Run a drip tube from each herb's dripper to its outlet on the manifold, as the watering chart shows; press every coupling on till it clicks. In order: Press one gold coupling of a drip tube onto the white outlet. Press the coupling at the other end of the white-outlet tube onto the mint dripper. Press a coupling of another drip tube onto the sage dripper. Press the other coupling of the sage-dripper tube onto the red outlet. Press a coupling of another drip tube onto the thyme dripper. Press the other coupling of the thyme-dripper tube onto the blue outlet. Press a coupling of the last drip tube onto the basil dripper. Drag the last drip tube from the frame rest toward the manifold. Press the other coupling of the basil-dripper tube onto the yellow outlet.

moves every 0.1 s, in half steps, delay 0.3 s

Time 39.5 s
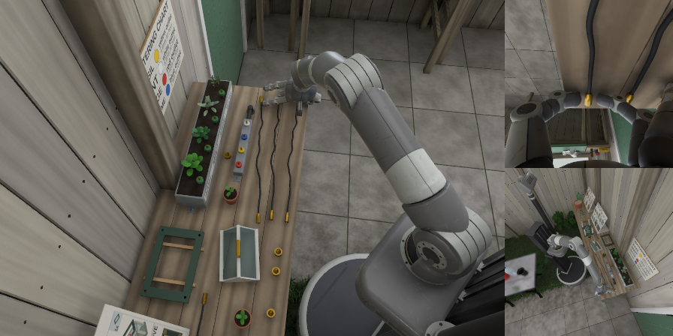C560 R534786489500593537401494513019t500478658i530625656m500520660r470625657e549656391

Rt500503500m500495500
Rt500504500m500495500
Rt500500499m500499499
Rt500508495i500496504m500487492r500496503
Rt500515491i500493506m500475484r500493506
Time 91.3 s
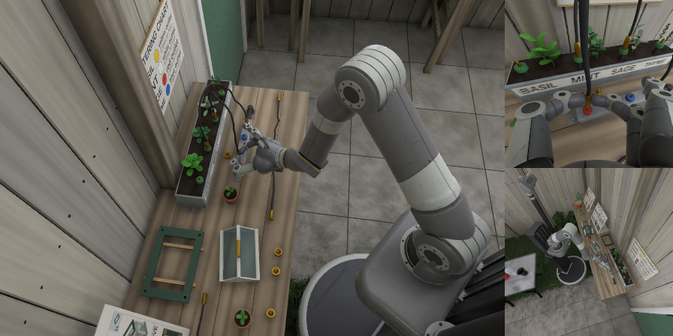C560 R478763415421547540546501589007t500483657i530599675m500513659r470594677e549634373

hold
R500514500498500499500
R500530500497500498500e484520507
R500530500
R500524500
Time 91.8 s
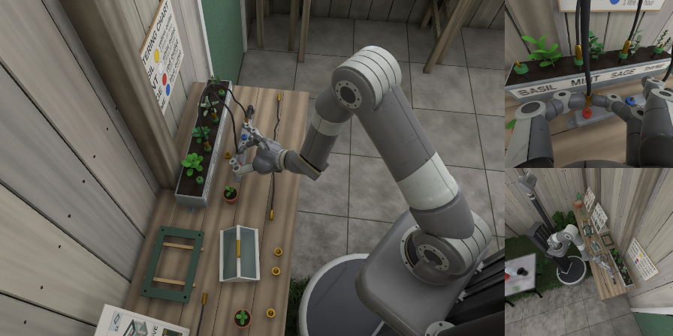C560 R478764415420545540546501589007t500483657i530599675m500513659r470594677e548636375

R502516501
R502512501
R500510500
R500512500
R500512500
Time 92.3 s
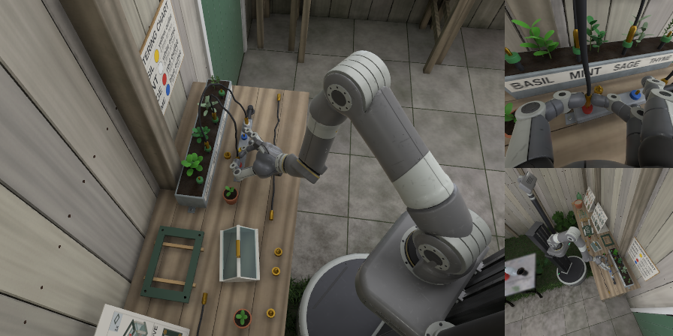C560 R478770415420546540546501589007t500483657i530599675m500513659r470594677e545641377

R500514500
R500514500
R501518498
R501524498
R501528498
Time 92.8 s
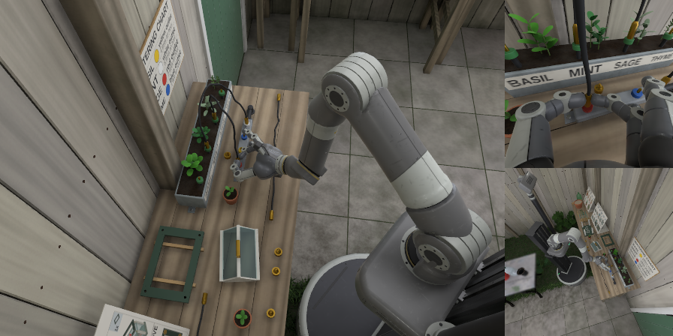C560 R478772415420545540545501589007t500483657i530599675m500513659r470594677e545643378

R500528500
R503530499
hold
hold
R503516499t500514492m500477486
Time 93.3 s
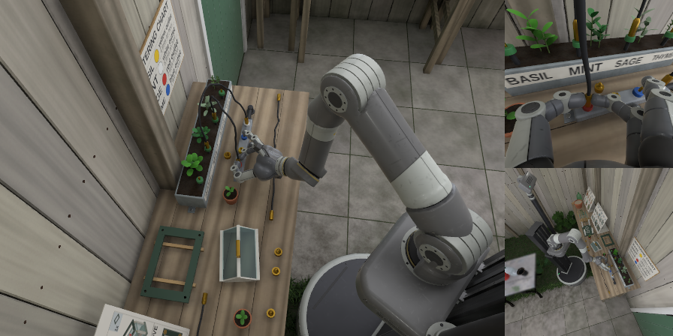C560 R478773415420544540545501589007t500483656i530599675m500513659r470594677e544645380

R503504499t500505498m500491496
R501502498t500499500m500500501
R500502500t500498500m500501500
Rt500497500m500502500
Rt500497499m500503499
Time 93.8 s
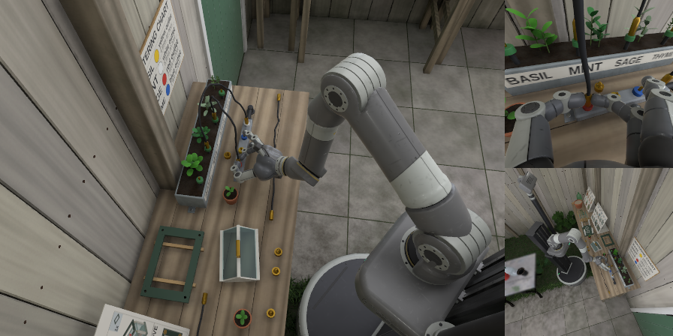C560 R478773415421546540546501589008t500482657i530599675m500513659r470594677e545644379

hold
Rt500498500
R501500498t500500501i500507496m500502500r500509496
R506496497t500500501i500514491m500503501r500517491
R513492494t500500501i500519487r500517490
R522486490i500517488r500515490e505484491
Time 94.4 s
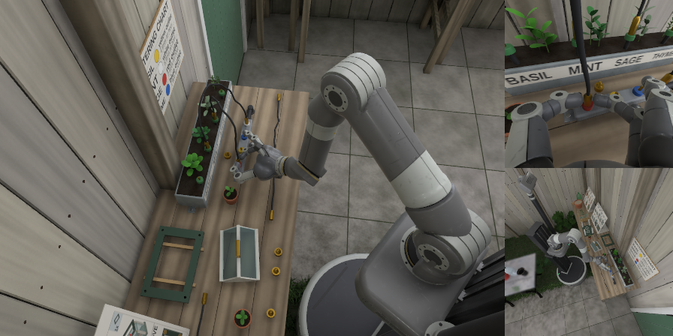C560 R478774415420546540546501589016t500478656i530599675m500517659r470595677e545644379

R528482486t500497501i500512491m500504501r500513490
R531484490502498497500i500507494r500512491
R532486500503496495500
R530488512506490490500m500501500
R529492521509484484500i500504496r500502498
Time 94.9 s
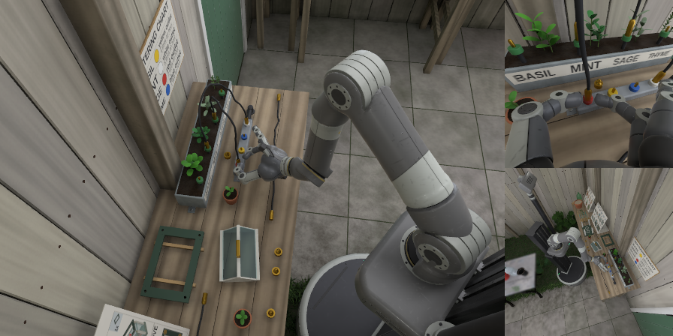C560 R484770412421546540545501589021t500477658i530622659m500521660r470618662e547640377

R528494536514480480500
R527496545515478478500
R524498551516478477500
R524500555517478475500e499490490
R521502560515478474500e495496493
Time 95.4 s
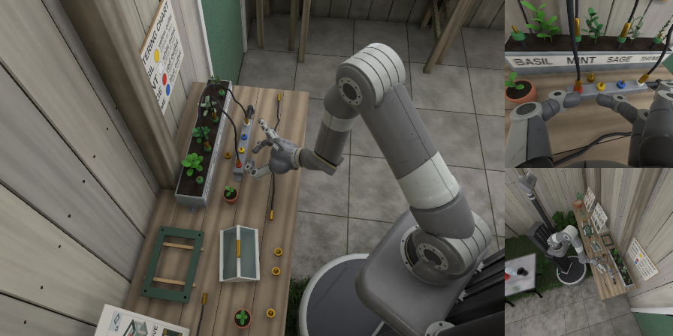C560 R492768418422553534533487594024t500475658i530622660m500522660r470624657e552634375

R520502562515478474500e498500496
R519504564514478476500e497504501
R519504564514476476500e494508503
R517504563517476475500
R517504563517478475500
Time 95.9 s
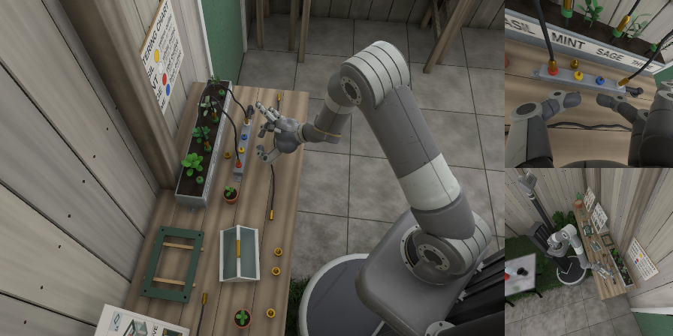C560 R498769434429566526506469595024t500475658i530622660m500522660r470625657e552634375

R520502562515478474500
R522500558514478476500
R521500556514478476500
R521500556515478474500
R520502553515478474500
